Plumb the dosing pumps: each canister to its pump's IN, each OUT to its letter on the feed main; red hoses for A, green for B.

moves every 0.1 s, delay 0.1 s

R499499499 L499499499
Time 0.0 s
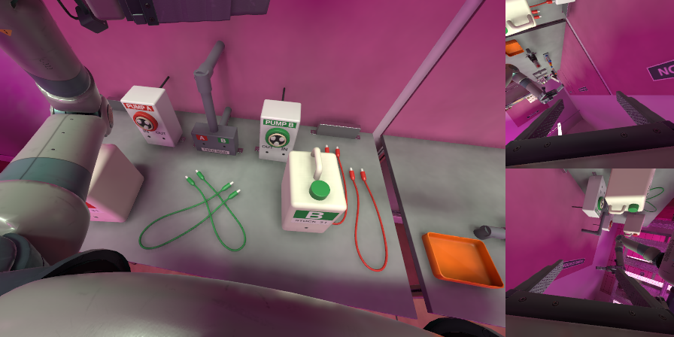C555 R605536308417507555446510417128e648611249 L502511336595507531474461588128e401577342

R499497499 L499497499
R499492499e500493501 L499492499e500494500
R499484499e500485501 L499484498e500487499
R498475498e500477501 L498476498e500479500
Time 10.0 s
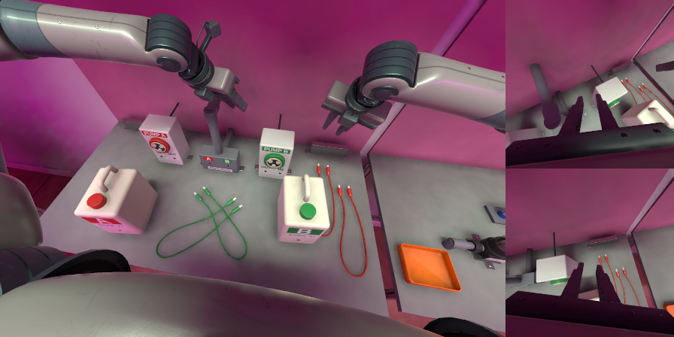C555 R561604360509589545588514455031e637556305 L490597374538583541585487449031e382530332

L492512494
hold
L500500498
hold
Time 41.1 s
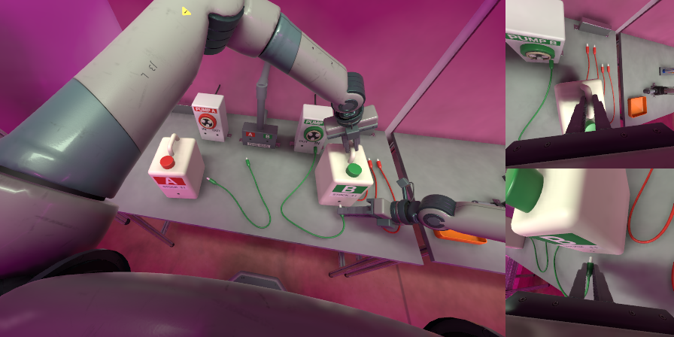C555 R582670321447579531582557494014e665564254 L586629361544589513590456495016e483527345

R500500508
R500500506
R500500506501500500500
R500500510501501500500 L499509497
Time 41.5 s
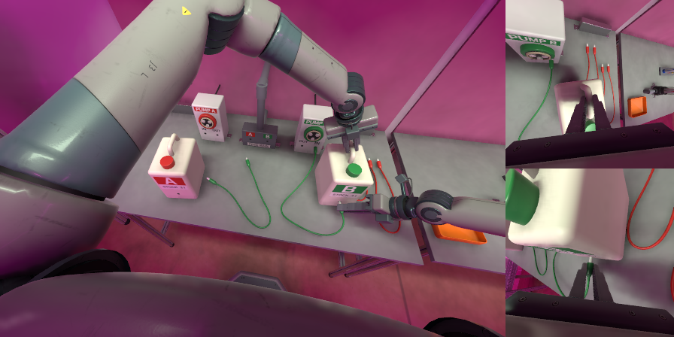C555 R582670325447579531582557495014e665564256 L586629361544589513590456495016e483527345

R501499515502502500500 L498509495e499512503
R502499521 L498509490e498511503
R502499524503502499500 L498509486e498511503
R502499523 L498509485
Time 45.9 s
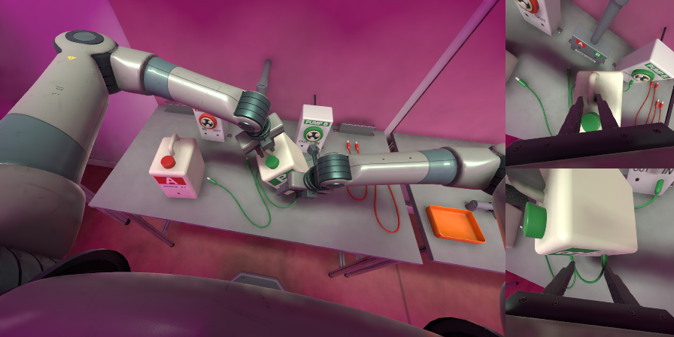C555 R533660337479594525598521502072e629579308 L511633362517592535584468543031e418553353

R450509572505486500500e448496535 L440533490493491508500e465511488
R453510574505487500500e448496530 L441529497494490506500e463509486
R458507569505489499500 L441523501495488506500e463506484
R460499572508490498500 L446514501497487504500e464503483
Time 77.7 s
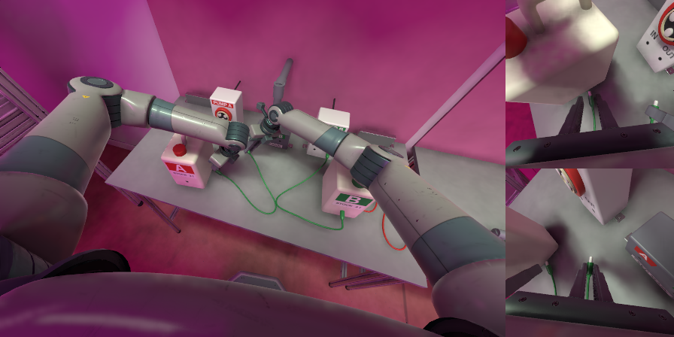C555 R495671393455588512582537543014e580601320 L464666369463589525555500583031e411573346

R500499499
hold
L500499499
hold
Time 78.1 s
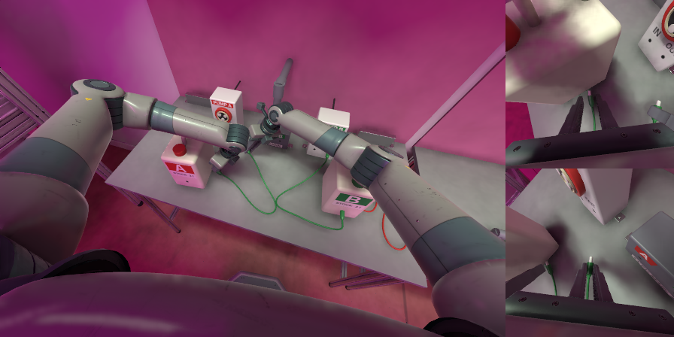C555 R494671393455588512582537543014e580601320 L464668369463589525555500583031e412574346

hold
L500512500502499502500
L499525500502498504500
L499532500502498504500
L500529500
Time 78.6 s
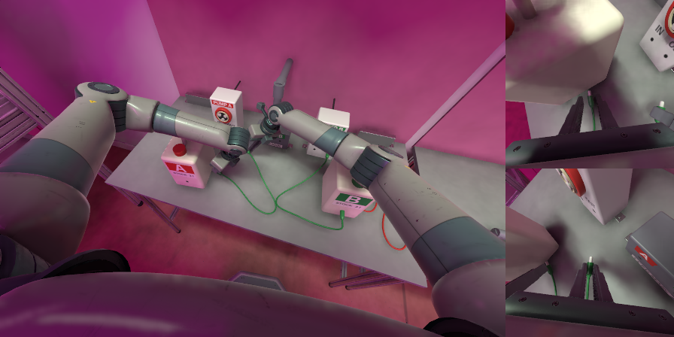C555 R495671393455588512582536543014e580601320 L464672369461588525554500584031e414577346

L501521499e507512498
L500512499e504506499
L500505499e502502500
hold
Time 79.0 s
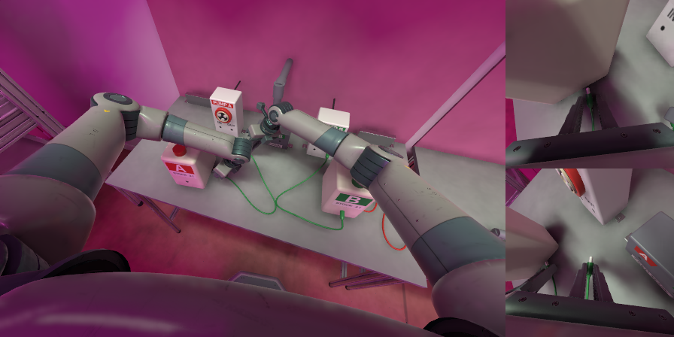C555 R494671393455588512582536543014e580601320 L464680369459587526553500585031e417582345

hold
L500501498500500500469
hold
hold
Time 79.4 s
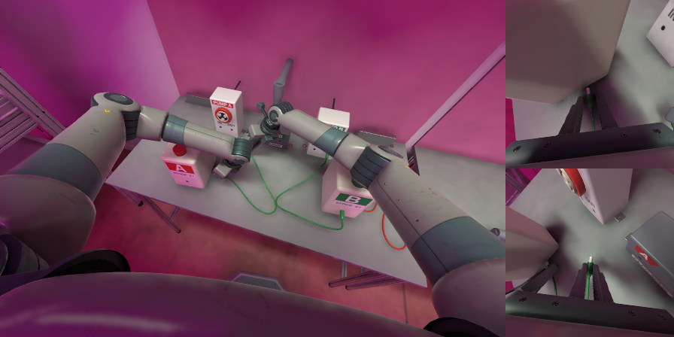C555 R494671393455588512582536543014e580601320 L464680370459587526553500585029e417582345

hold
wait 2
R503498499500501499500 L502489499500501499500
R507497499501502498500 L505477500501504498500
R516495499502504494500e509491502 L513470503504509495500
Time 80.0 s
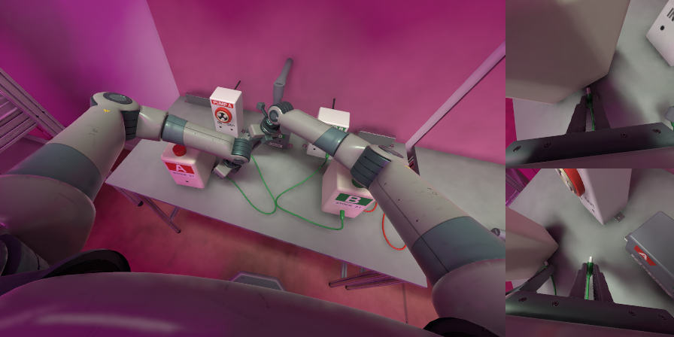C555 R495671393455589512583536543014e580601320 L464679369459587527554499584014e417582345

R525493499504507490500 L520473504506513492500
R532491499505509487500 L526481505507517490500
R534492497505510486500 L529487507507518490500e491491500
R535492498504511485500 L530491508507518489500e491493499
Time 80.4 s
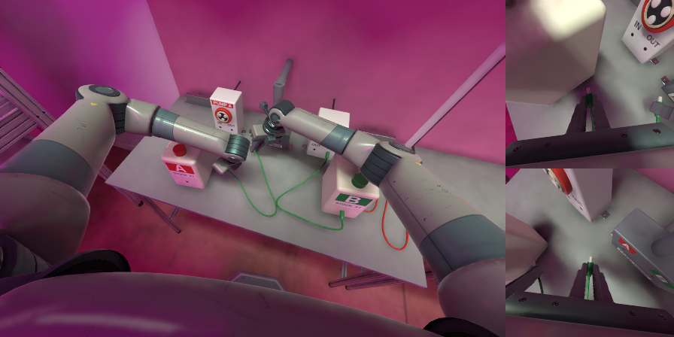C555 R503669393468592520590524537014e586598321 L471671371473588538567488574014e412577345

R534493497503511485500 L531493509506518489500e491496498
R535493497503511485500 L531494508505519489500e488496497
R535493495503511486500 L531495508504519488500
R536494494502511486500 L532495508504519488500
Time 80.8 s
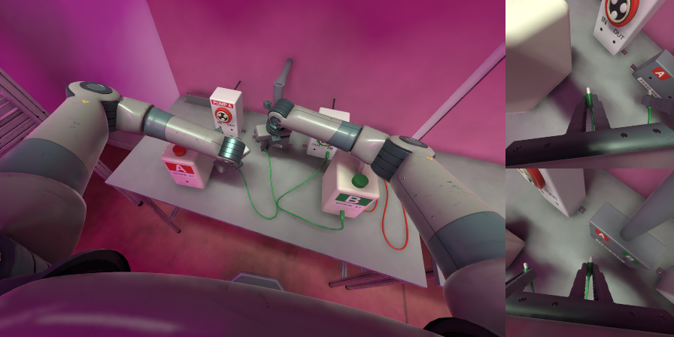C555 R516667393488595527597505525014e590593321 L482669375495587548579474556014e409575345

R536493495502511486500 L532495509503519488500
R536494495501511486500 L532496509503519488500e488498496
R536495495500511486500e497490505 L532496509502519488500
R536496495500511486500e496490505 L532496509502519488500
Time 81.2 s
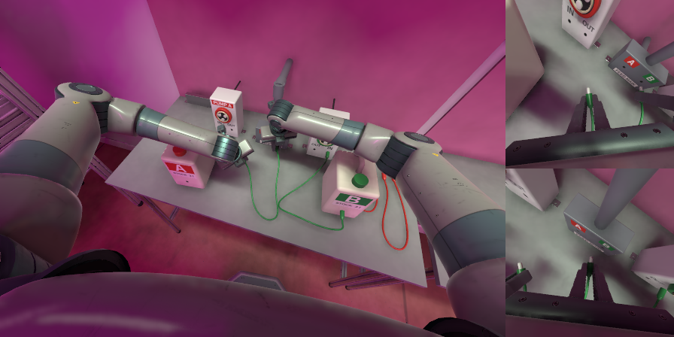C555 R528665391508595530599488511014e592591322 L493667379519584550585460535014e404574343

R536496494500511486500 L531496509501519488500
R536497493499511486500 L531496509500519488500
R536498492499511486500 L532496509499519488500
R535499492498511486500 L532496509499519488500
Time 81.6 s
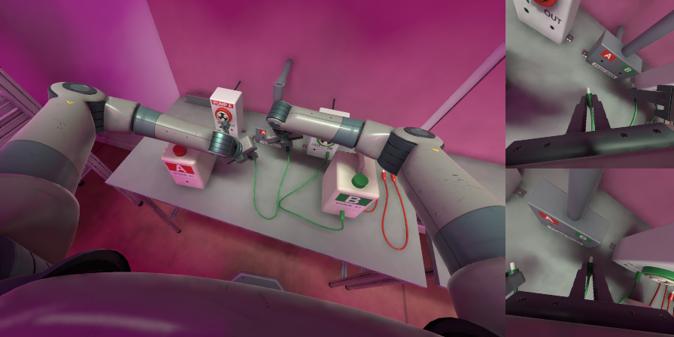C555 R541664390528592527596472498014e592588323 L504667382542580544584448515014e402574342

R535500491498510486500 L533497509499520488500
R535501490498510486500 L533498510498519488500
R535503489498510486500 L533499511497519488500
R534505488498509486500e489502503 L533499513497518489500
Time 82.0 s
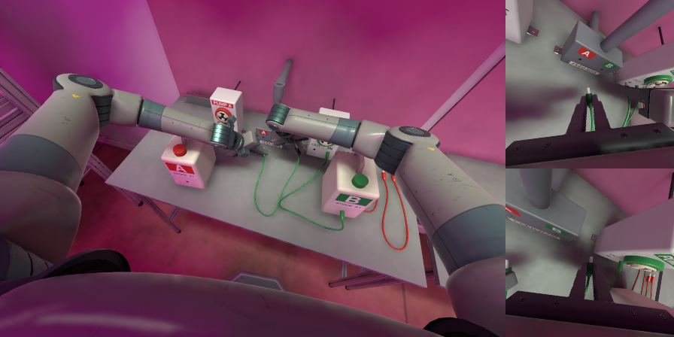C555 R554664387546586521589456487014e590588324 L516667386562573530577436497014e406571344

R532506489497509486500 L531499515497517490500
R529507491497508487500 L527501516497515491500e569480517
R524508493497507489500 L523503515497514492500e558498509
R518508497498505492500 L517506511497510495500e541514504
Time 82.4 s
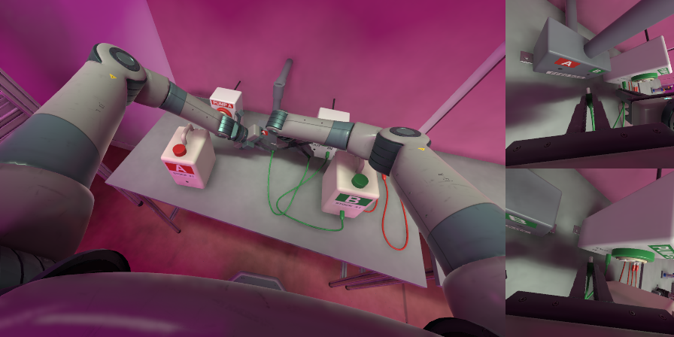C555 R564667384562578512578441479014e586589324 L526667392575565513566427484014e426559352

R512507500499503494500 L512507508498507497500e528520501
R507506501 L506506505e514517499
R502504501 L503504502500501499500e507514499
Le503508499
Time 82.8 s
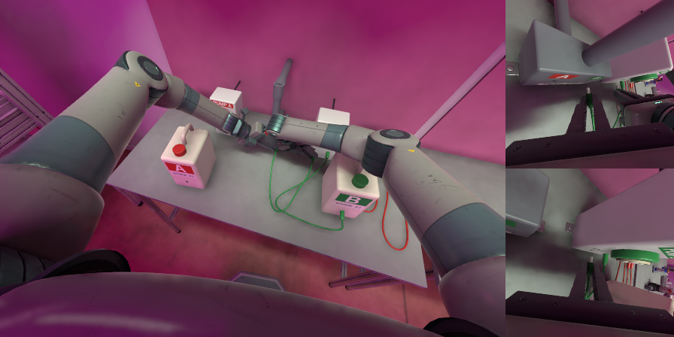C555 R569670384567573508573436477014e583591324 L530670396578562505562424481014e436563352

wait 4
L500499499
hold
hold
R501499504501500500500 L501498504e504506499
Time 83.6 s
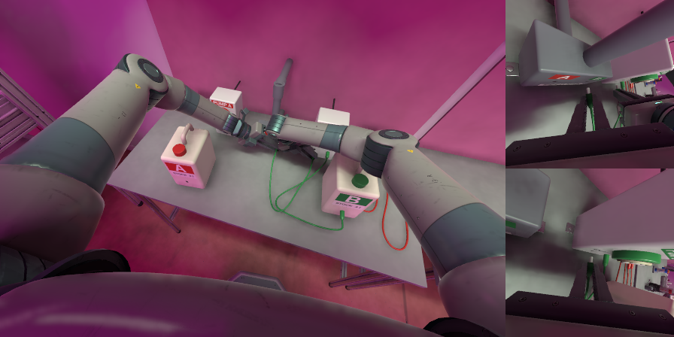C555 R568670385567573509573436477014e582591324 L530670396579562505561423481014e436565352

R502498509 L503498509e508508499
R502499510 L503498511e508510499
R502500508 L503500508e508511499
R502500505 L502499505e505509499
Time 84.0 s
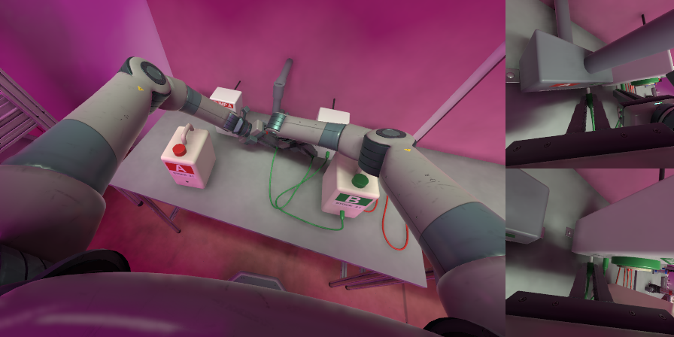C555 R569670388567573509573436477014e581591325 L531670399579562505561423481014e437566352

R502499505 L502499504e505510499
R504499509501499500500 L503498509e507511498
R506499515502498500500 L505499516501499500500e510515497
R508499523503498499500 L507499524502498499500e515519497
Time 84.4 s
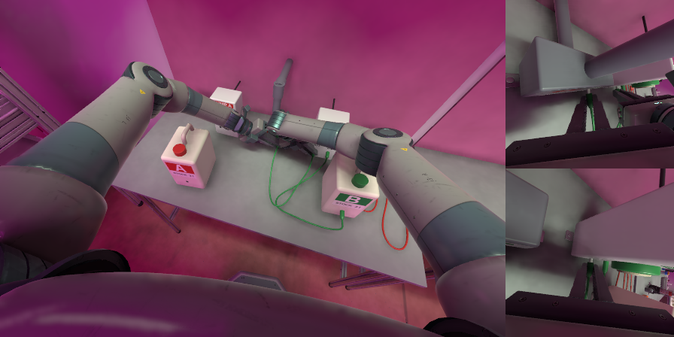C555 R570670390567573509573436477014e579590326 L532670402579562504561423481014e438569352

R510499527503498499500 L509499528503497499500e515519496
R510499527 L509499528
R508500522 L507499525503496500500
R505499512503498500500 L503499512502497500500
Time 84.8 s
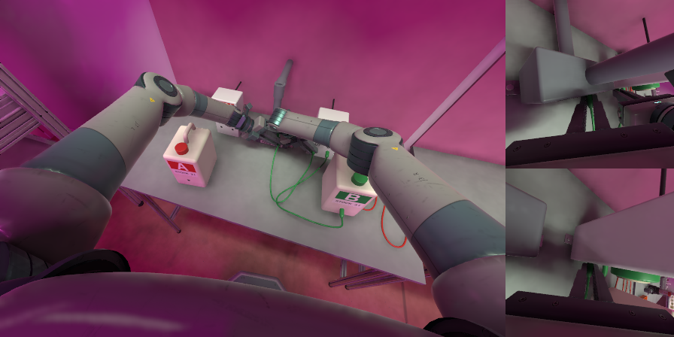C554 R572671396568573507573435477014e575591330 L534671408579562503561423480014e443574355

R502499501502498500500 L500499501501498500500
R500499497 L499499497
R499499495 L498499495
L498499496
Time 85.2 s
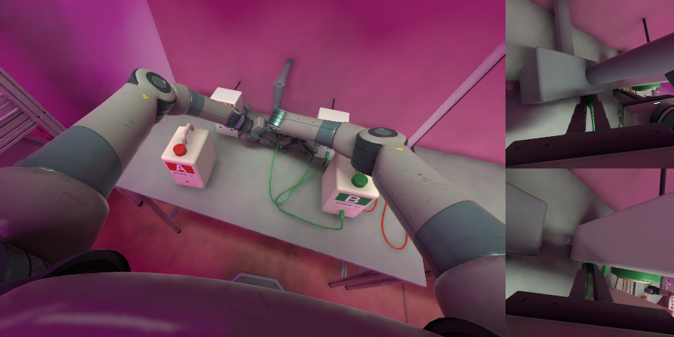C555 R570671392568573508573435477014e576591326 L532670404579562504561423481014e439572352

R500499497
hold
R500499497
hold
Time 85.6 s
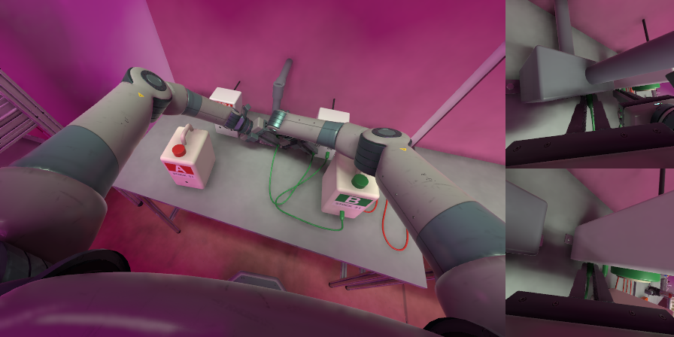C555 R570670391567573509573436477014e578590325 L532670403579561505561423481014e436571351

R500499496500500500517 L498499496500500500517
hold
hold
hold
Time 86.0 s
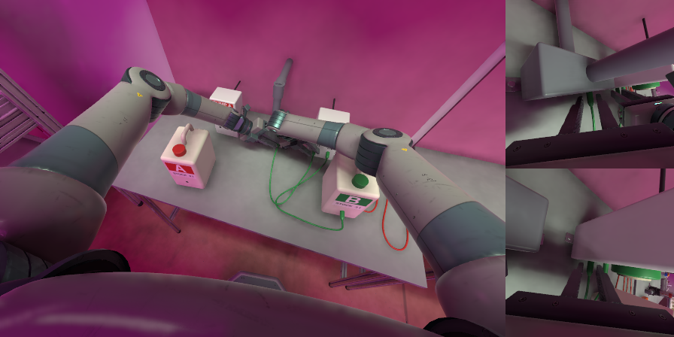C555 R570670390567573510573436477031e579591325 L532670402579561505561423481031e436571351

R500498499 L499498499
R494490497501500501500 L492491498500499501500
R487478492502499502500 L484480496501498502500
R487466484504497505500e527483501 L480468493503497505500
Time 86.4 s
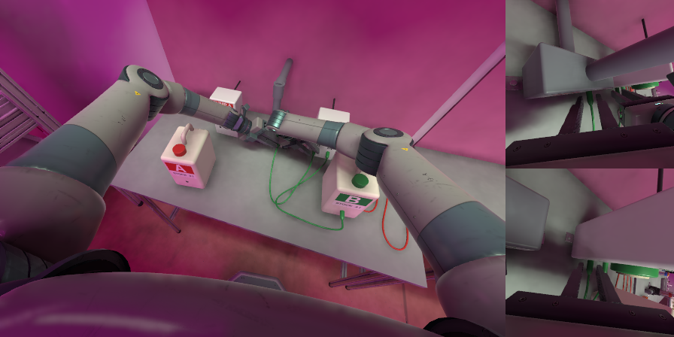C555 R569669390567574510573436477031e579590325 L530669402578562505562424481031e435570351

R492458476505495508500 L481461489505495508500
R503452475507494512500 L485455487507493511500
R513450476508493514500 L488453484507492512500
R522448481508493515500 L491451484508491513500
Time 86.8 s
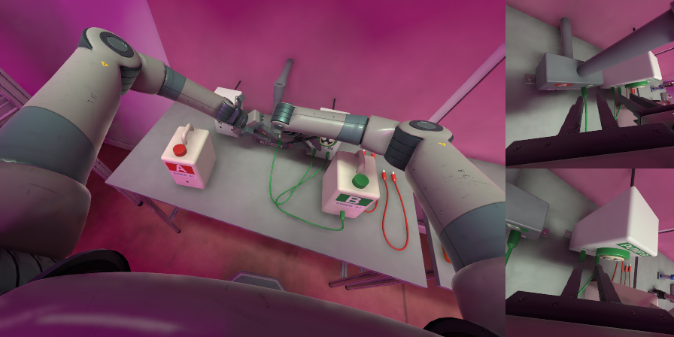C555 R567654383558579520581446478031e594584324 L524655399571568515570431481031e427553352

R526449485508492516500e570473472 L492450484508491514500
R530449488509492516500e570472466 L492450483508491515500e526423489
R533451489509492517500 L492450483508491515500e530427485
R535452490509493517500 L491452483508491516500e530433482
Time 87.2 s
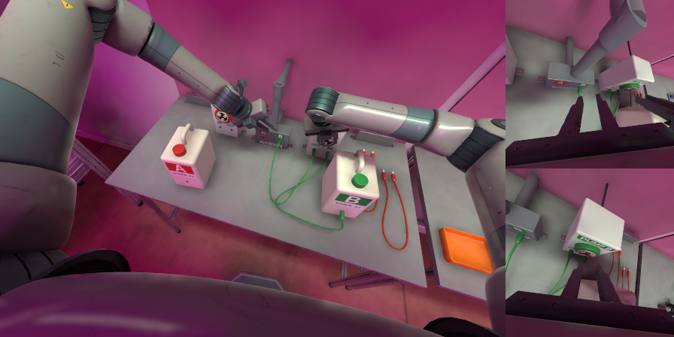C555 R575636378539586534592465482031e620574315 L521637393557577530582446484031e429526350

R536454491508493517500 L492452483508491516500e533437479
R533458492507494515500 L493457484507492515500e534445478
R528465493506495513500 L494463487506494513500e533454479
R518477496504497509500 L496476491503496508500
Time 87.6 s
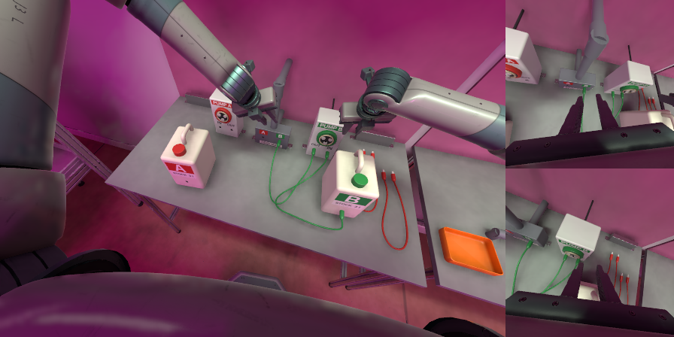C555 R588621376518588544598486488031e642566297 L518621388538582542592463489031e437503343

L497488496501498504500
hold
hold
R498499499
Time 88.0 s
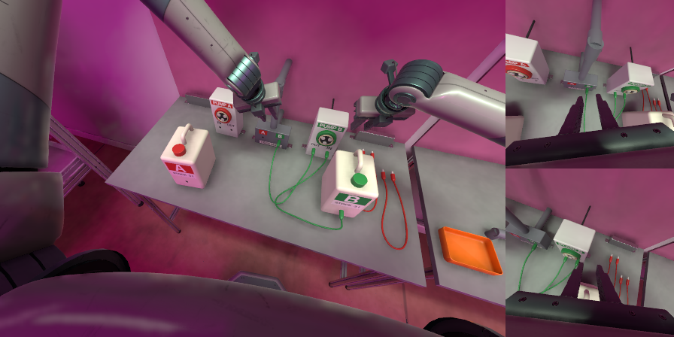C555 R591617376511588547599493489031e648564290 L517617387532583545594469491031e442495339

R499498498501500500500
B503495495
B509484484
B517471471
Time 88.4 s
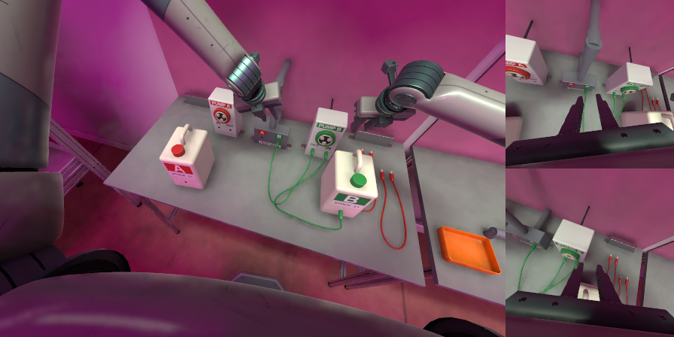C555 R592616375512587547599492489031e649564290 L518617387533583545594468490031e443495339

B523461460
B527453453
B529449449
B528449449
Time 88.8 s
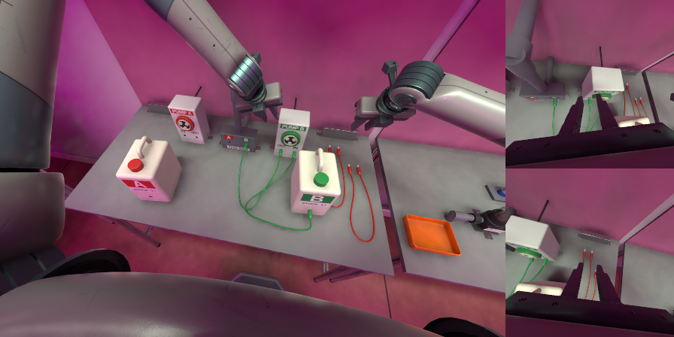C555 R592618375512588547599493489031e645565290 L518618387532584544594468490031e439496336

L496496495501500500500 B526453452
B522461460
B516472470
B508485483
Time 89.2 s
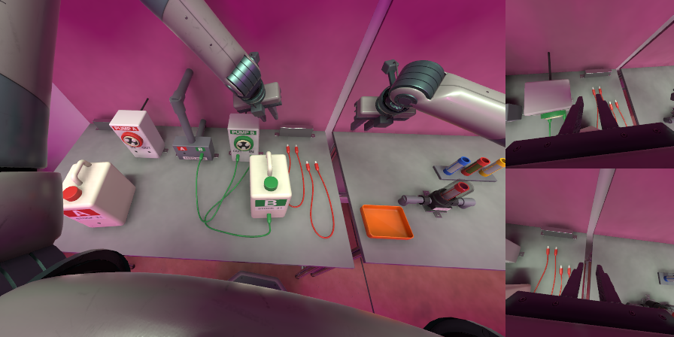C555 R590617375511587547599493489031e644564290 L516617386532583545595469490031e437495337

hold
hold
R496497498500500499500
hold
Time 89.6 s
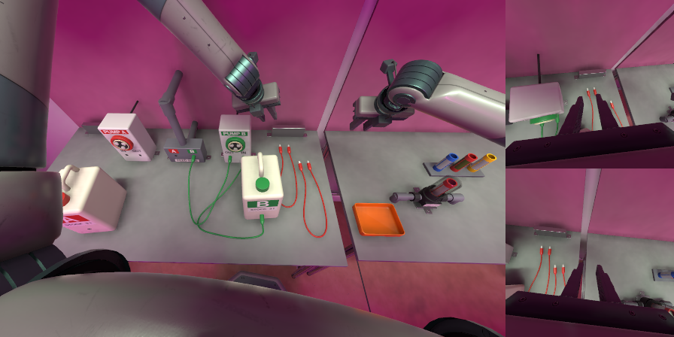C555 R590616375512587547599493489031e649564290 L516617387532583545594469490031e442495339

hold
hold
hold
hold
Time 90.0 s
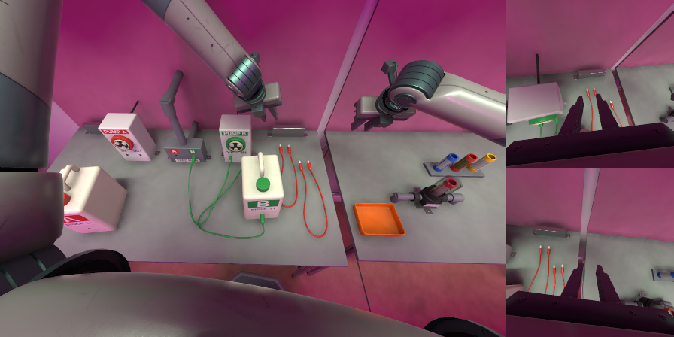C555 R591617375511588547599493489031e648564289 L517617387532583545595469490031e442495339

hold
hold
hold
hold
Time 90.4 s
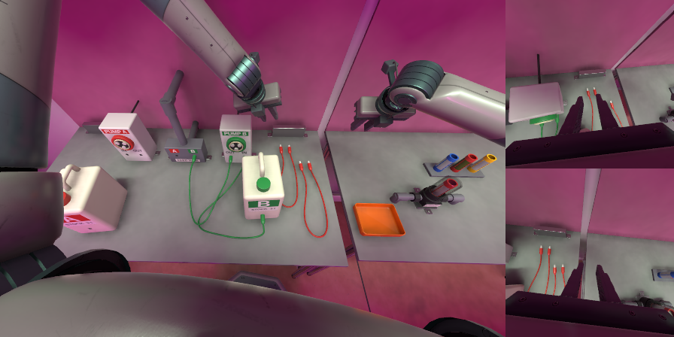C555 R591617375512587547599493489031e649564289 L517617387532583545594469490031e443495339

Le497505503
Le485514508
Le474524512
Le468531514
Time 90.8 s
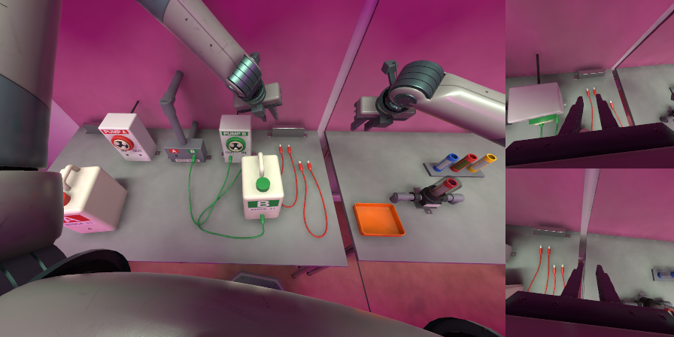C555 R591617375511587547599493489031e648564289 L517617387532583545595469490031e440497340

Le467536514
Le467539513
Le468542512
Le470545511
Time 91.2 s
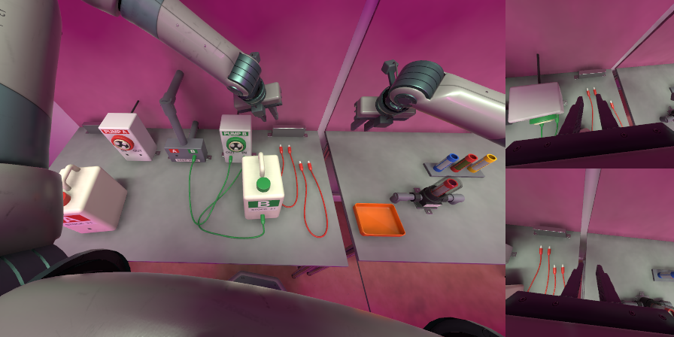C555 R591617375512587547599493489031e649564289 L517617387532583545595469490031e429508344

Le474547510
Le481536507
hold
hold
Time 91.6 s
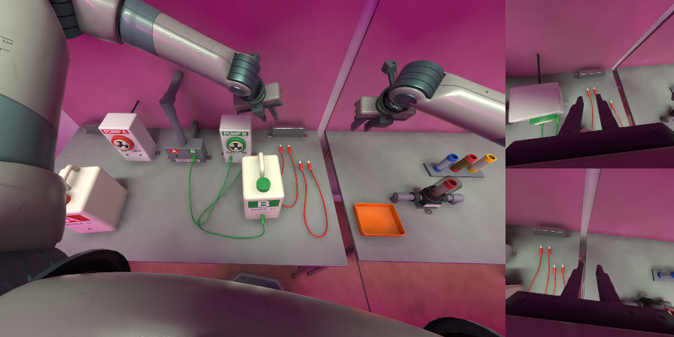C555 R591617375512587547599493489031e649564289 L517617387532583545595469490031e420523348

hold
R494505503498499503500 L509509495500499502539
R487512508496497506500 L518521492500497505500
R481520514494495509500 L529535489499496507500
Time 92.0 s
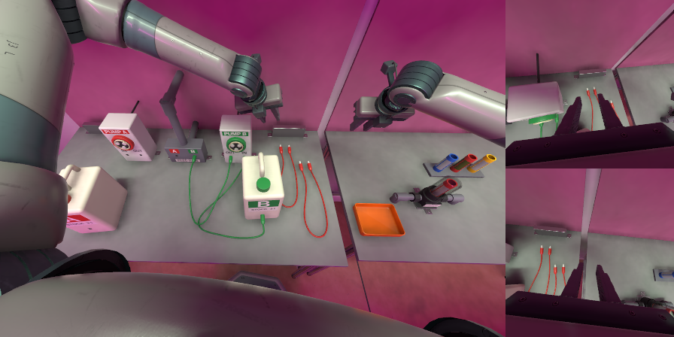C555 R590618376510588546599494490031e649565290 L519619386531584545595470491055e420525348

R478526517493494510500 L536543488499495509500e567524512
R476528518493494511500 L540548486499495510500e573529509
R474529517492493511500 L540548485499494510500e576530504
R474528516492493511500 L539548485499494509500e574534499
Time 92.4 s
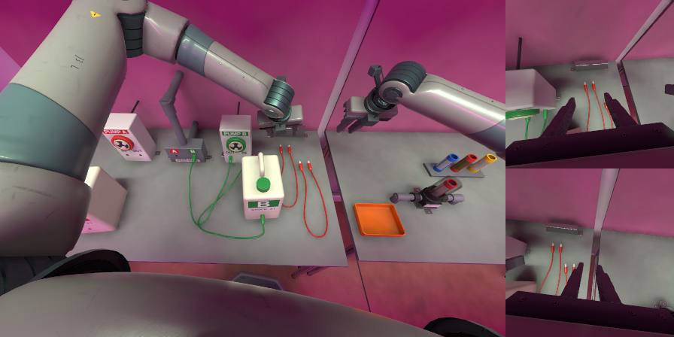C555 R582628382496592538600506497031e644569293 L531634382518587545598481497070e441532352

R473528515492492511500 L539547487499494509500e572537494
R473529513492492510500 L539548489498494509500e571541489
R474528511493493509500e483511513 L538546492497494509500e566542485
R476526507494494508500e480517514 L533542495497495507500e556542483
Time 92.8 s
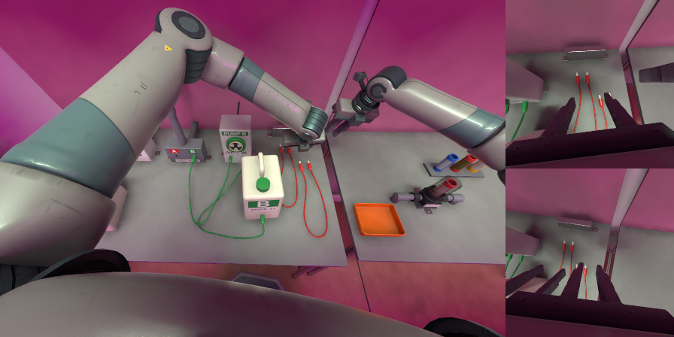C555 R573638387480594526598519505031e637574300 L546652378504590543600493505070e467545351

R480521503496495506500 L527537498498496506500e542545483
R486514500497497504500 L516530499499497503500e524542488
L507524499e512534492
L500515500e502522497
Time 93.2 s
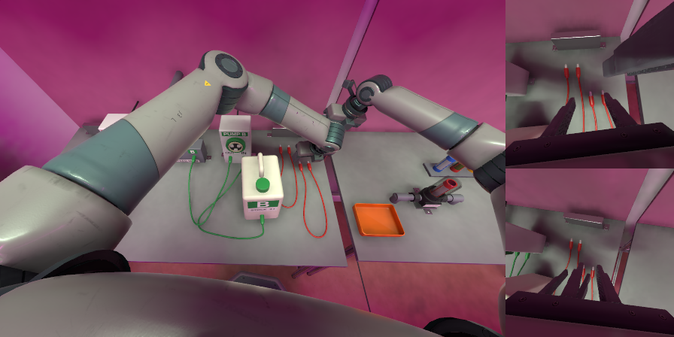C555 R567646389472594520596526509031e631579303 L555666378496591541599500511070e483560346

L499507500
L499502499500500500500
hold
R499499499
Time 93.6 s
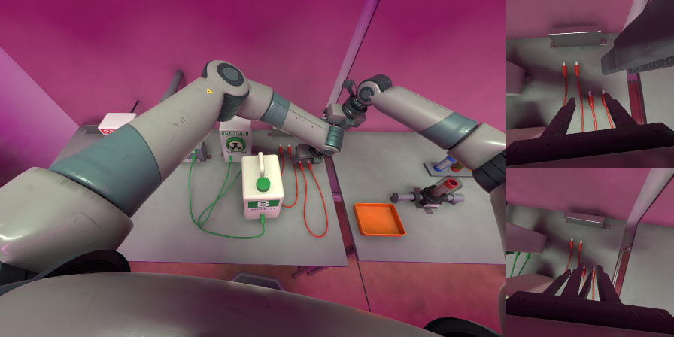C555 R567646389472594520596527509031e632580303 L555668378496591541599500511070e484564345

hold
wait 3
R498499499 L498499499
R497499499 L497498500
hold
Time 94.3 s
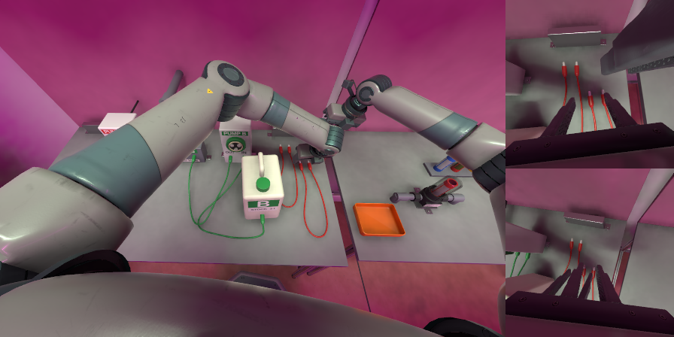C555 R567646389472594520596527509031e632580303 L555668378496591541599500511070e484564345

hold
hold
R499498499
hold
L499505498501500500460
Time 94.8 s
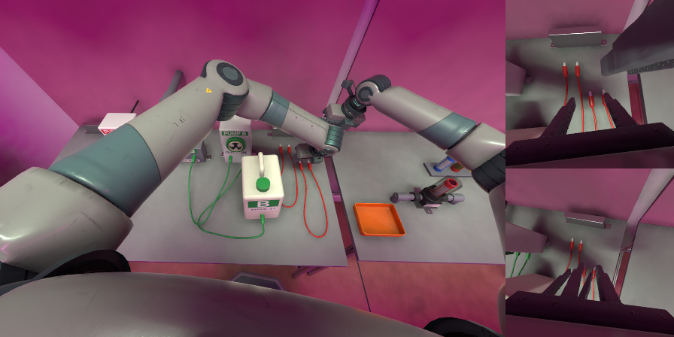C555 R566646389472594520596527509031e631580303 L555668378496591541599500511070e483564345

L500517497502499500460
L500528497502499500460e504532492
L500531498502499500487e504537490
L499527499e502533491
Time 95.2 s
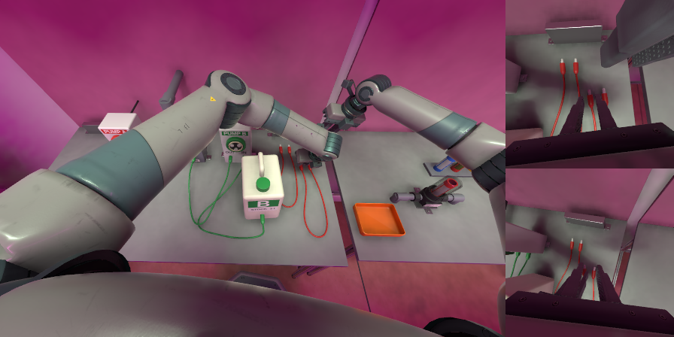C555 R566646389472594520596527509031e631580304 L555675378495591542599500512024e485569344

L499518499e502521493
L499509499e502511496
hold
L499501499
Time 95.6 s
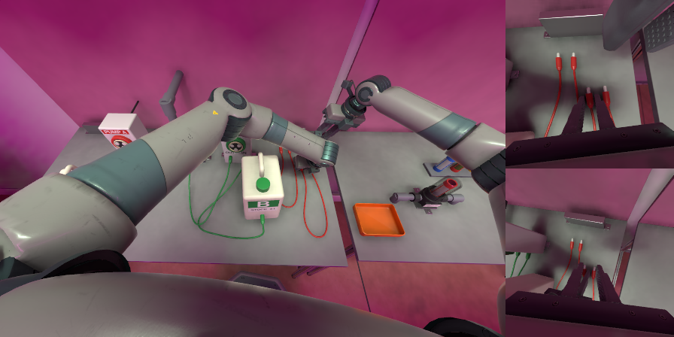C555 R566646389472594520596527509031e631580304 L555681378495590543599500512024e485577342

hold
L499501499500500500476
hold
hold
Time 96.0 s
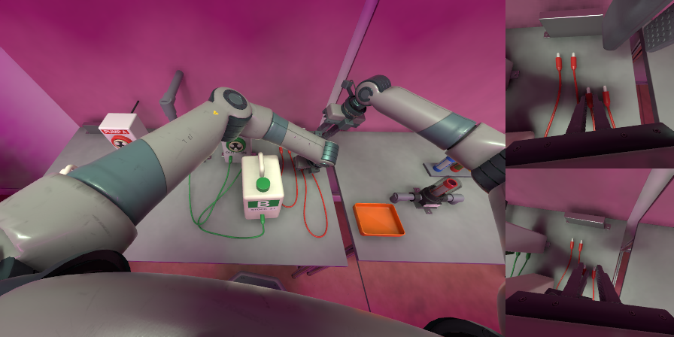C555 R566646389472594520596527509031e631580304 L555681378495590543599500512014e485577342

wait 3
R501500500500500499539 L497488499498501498500
R505502502501500499500 L494476499496501497500
R512505505502500497500 L489467502492502493500
R518509507503500496500 L484469502487503489500e452479521
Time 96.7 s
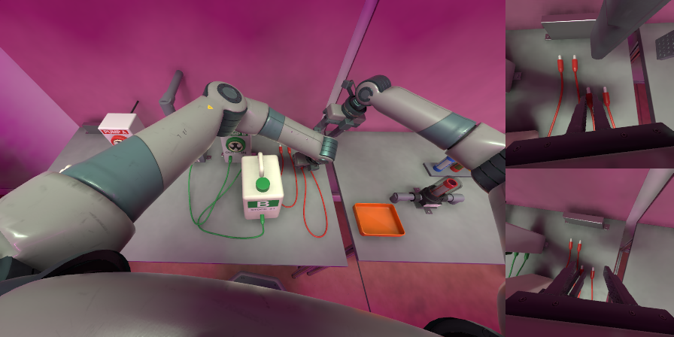C555 R568647390473594520596526510070e631580303 L554676378497591541599498511014e482575343

R518512504504500494500 L481475504484504486500e444485520
R513515499504501493500 L481481505483504485500
R504517491505501492500 L482486504483503484500
R496519483506501491500 L483489502483502484500
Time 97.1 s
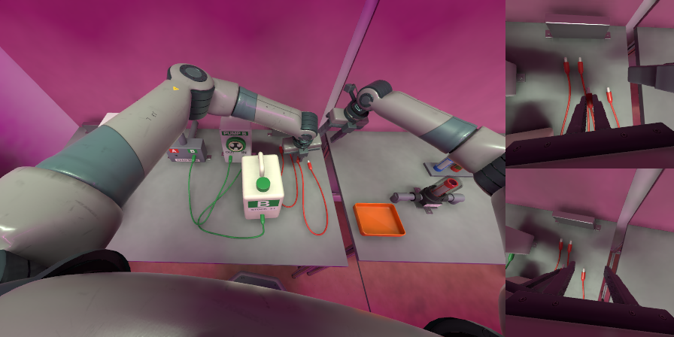C555 R574651391479595525598519510070e633581302 L548668379514596523598484508014e464568350

R487521477507501491500 L484492496484501484500
R480522474507501491500 L484495491485500484500
R477523475506501491500 L486496488488499485500
R478523478505501492500 L488498487490499487500
